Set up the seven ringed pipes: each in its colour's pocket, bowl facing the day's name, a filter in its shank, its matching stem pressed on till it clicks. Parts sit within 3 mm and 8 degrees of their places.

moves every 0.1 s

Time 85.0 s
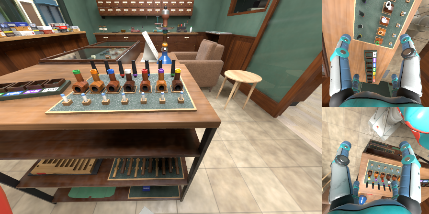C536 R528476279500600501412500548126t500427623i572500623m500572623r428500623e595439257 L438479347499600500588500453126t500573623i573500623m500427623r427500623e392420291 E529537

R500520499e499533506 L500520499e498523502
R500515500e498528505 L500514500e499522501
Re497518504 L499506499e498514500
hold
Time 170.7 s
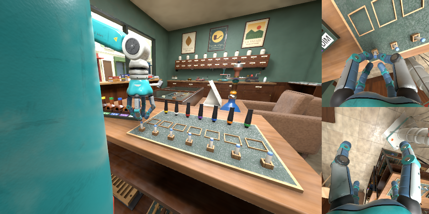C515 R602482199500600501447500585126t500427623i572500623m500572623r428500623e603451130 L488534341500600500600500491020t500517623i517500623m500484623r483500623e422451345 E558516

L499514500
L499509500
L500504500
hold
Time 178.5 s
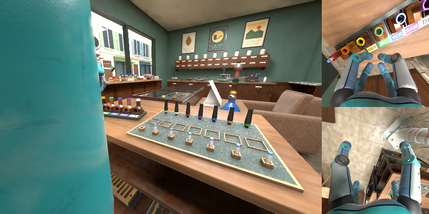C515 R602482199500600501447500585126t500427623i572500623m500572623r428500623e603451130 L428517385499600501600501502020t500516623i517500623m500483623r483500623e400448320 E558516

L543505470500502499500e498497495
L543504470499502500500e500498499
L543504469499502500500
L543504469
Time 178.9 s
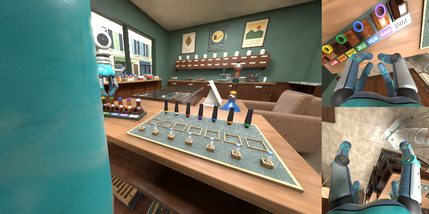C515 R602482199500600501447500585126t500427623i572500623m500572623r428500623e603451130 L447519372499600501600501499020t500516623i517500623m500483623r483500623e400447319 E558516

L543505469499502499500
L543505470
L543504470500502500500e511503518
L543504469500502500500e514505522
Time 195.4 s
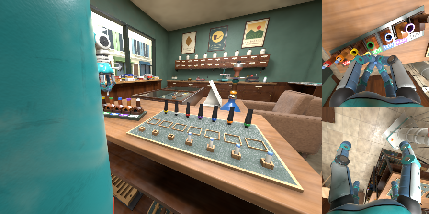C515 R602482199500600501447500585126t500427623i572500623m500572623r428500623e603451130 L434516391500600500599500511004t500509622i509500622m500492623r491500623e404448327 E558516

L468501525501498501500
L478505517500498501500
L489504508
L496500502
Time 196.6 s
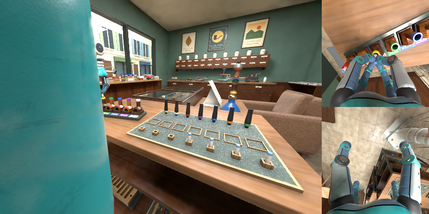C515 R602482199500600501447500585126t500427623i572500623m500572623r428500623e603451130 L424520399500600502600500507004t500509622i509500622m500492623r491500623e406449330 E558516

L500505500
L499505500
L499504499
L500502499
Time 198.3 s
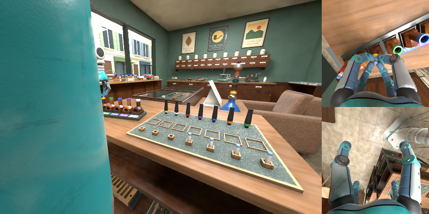C515 R602482199500600501447500585126t500427623i572500623m500572623r428500623e603451130 L424525399500600502600500507013t500514623i513500623m500488623r487500623e407450331 E558516

L500490500i501500500r498500500
L501482498t500503500i503500500m500496500r497500500
L511478490500501500500r497500500
L524479480500502500500e492498489
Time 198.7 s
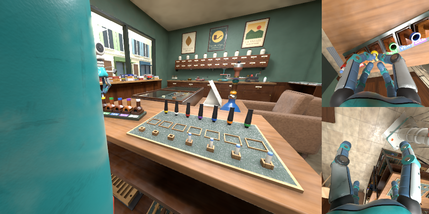C515 R602482199500600501447500585126t500427623i572500623m500572623r428500623e603451130 L426519398500600502600500506019t500516623i515500623m500484623r485500623e406448329 E558516

L535487472e492499489
L540496469500501500500e495498492
L542502467499502500500e498497496
L543503466499502500500e500498499
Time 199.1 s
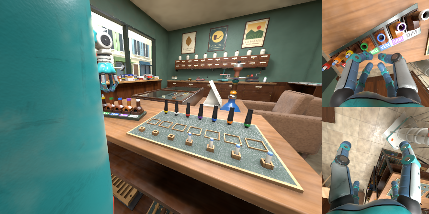C515 R602482199500600501447500585126t500427623i572500623m500572623r428500623e603451130 L442516385500600502600500503020t500517623i516500623m500483623r483500623e403448325 E558516

L543504466499502500500e503499503
L543504467e505501507
L543504467500502499500
L543504467500502499500
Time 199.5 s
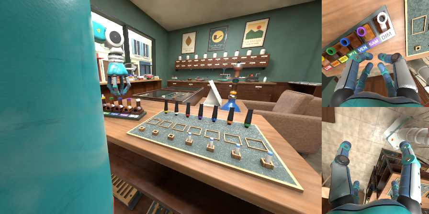C515 R602482199500600501447500585126t500427623i572500623m500572623r428500623e603451130 L461518371500600502600500501020t500517623i516500623m500483623r483500623e405447327 E558516

L542504467499502500500
L542504467499502500500
L542505467
L543505466499502500500
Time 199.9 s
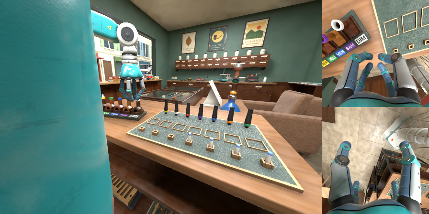C515 R602482199500600501447500585126t500427623i572500623m500572623r428500623e603451130 L480521357500600501600500498020t500517623i516500623m500483623r483500623e413448336 E558516

L542504466
L542504467500502500500
L543504467
L543504467500502499500
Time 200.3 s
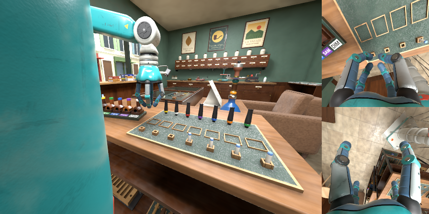C515 R602482199500600501447500585126t500427623i572500623m500572623r428500623e603451130 L498523342499600501600501495020t500517623i516500623m500483623r483500623e429451349 E558516

L542504467e554508523
L542504467499502500500
L542505468
L540507469500501500500
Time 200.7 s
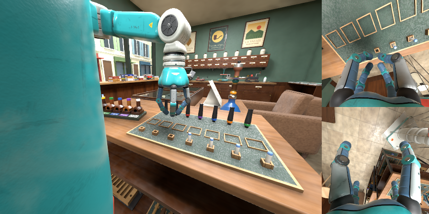C515 R602482199500600501447500585126t500427623i572500623m500572623r428500623e603451130 L517525328499600500600501493020t500517623i516500623m500483623r483500623e453455358 E558516

L531509476500501499500
L520509483
L509506491500501500500
hold
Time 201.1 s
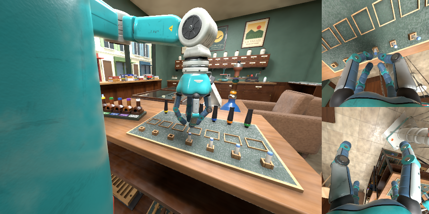C515 R602482199500600501447500585126t500427623i572500623m500572623r428500623e603451130 L527529320500600500600500491020t500517623i516500623m500483623r483500623e468459359 E558516

hold
hold
hold
hold
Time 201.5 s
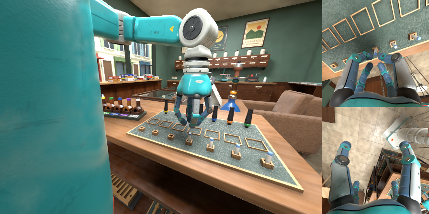C515 R602482199500600501447500585126t500427623i572500623m500572623r428500623e603451130 L527529320500600500600500491020t500517623i516500623m500483623r483500623e468459359 E558516

L500505500
L500512500
L499517500
L499517500
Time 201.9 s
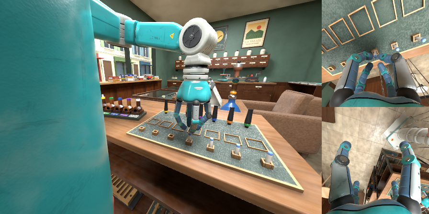C515 R602482199500600501447500585126t500427623i572500623m500572623r428500623e603451130 L527534321500600500600500491020t500517623i516500623m500483623r483500623e469461360 E558516

L499514500
L500509499
L500504499
hold
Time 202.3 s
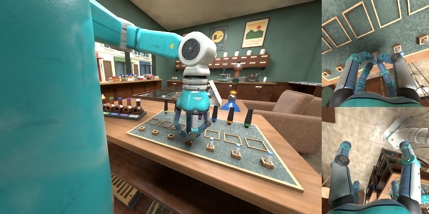C515 R602482199500600501447500585126t500427623i572500623m500572623r428500623e603451130 L527539320500600500600500491020t500517623i516500623m500483623r483500623e470464360 E558516

L499499500
Lt500497500i497500500m500504500r504500500
Lt500496500i496500500m500505500r505500500
Li496500500m500505500
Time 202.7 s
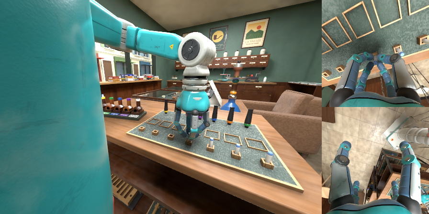C515 R602482199500600501447500585126t500427623i572500623m500572623r428500623e603451130 L527539321500600500600500491014t500514623i514500623m500486623r486500623e470464360 E558516

Lt500496500i495500500m500505500r505500500
Lt500496500i495500500m500505500r505500500
Lt500496500i495500500m500505500r505500500
Lt500496501i495500500m500506500r505500500
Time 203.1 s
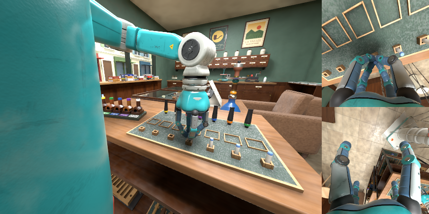C515 R602482199500600501447500585126t500427623i572500623m500572623r428500623e603451130 L527539321500600500600500491006t500510623i510500624m500490624r490500624e470464360 E558516

Lt500499499i498500498m500503498r503500498
Lt500496497i493500495m500508495r508500495
Lt500495496i491500495m500510494r510500494
L500497499m500509495r509500495
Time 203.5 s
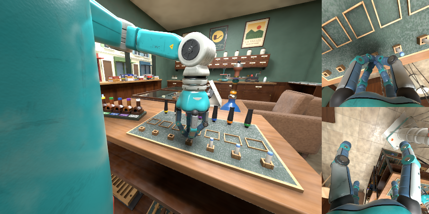C515 R602482199500600501447500585126t500427623i572500623m500572623r428500623e603451130 L527539321500600500600500491005t500510622i509500623m500492623r491500623e470464360 E558516

L500488499i492500496
L498478501
L488473509500499500500
L477474518500498500500e463480497
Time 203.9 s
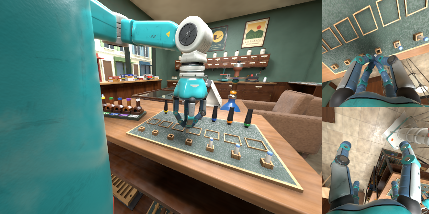C515 R602482199500600501447500585126t500427623i572500623m500572623r428500623e602451130 L524530323500600501600500492005t500509622i509500623m500492623r491500623e466460360 E558516

L467479526499497500500
L461485531499497500500
L458490534500497500500
L458492534501497500500
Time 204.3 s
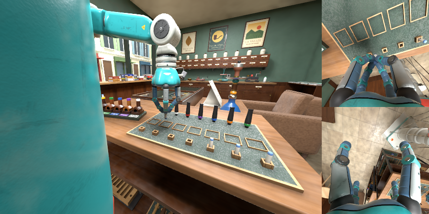C515 R602482199500600501447500585126t500427623i572500623m500572623r428500623e603451130 L507525337500600500600500496004t500509622i509500623m500492623r491500623e442454355 E558516

L458492534500497500500
L458492535500497500500
L458493535500497500500
L458493535
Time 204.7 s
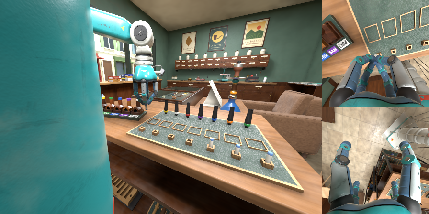C515 R602482199500600501447500585126t500427623i572500623m500572623r428500623e603451130 L489522352500600500600500501004t500509622i509500623m500492623r491500623e422450344 E558516

L459493534500498500500
L459493534500497500500e475497477
L458493535501497500500e480499480
L458493535501497500500e484499483
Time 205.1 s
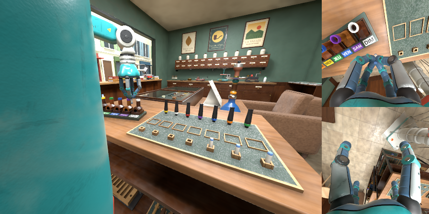C515 R602482199500600501447500585126t500427623i572500623m500572623r428500623e603451130 L471519367501600500600499505004t500509622i509500623m500492623r491500623e410448334 E558516

L458493534500497501500e488498486
L458492535500497501500e492499490
L459492535500497500500e494500493
L459493534501497500500
